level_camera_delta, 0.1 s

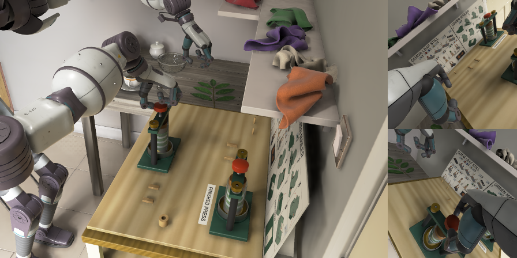R -75 628 983, 0 100 1, 97 0 22, 23, tips 24 29 134, 25 88 135, 8 56 87. L 46 610 1279, 1 100 -1, -84 1 54, 21, tips 25 -29 133, 25 -87 135, 9 -55 92. Base. Camera 841, 3 58 81, 100 -6 0

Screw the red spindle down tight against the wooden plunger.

R500500502500500500505t500496499i501504500m500500500 L500500501t500500500i501499500m500500500 B500500500
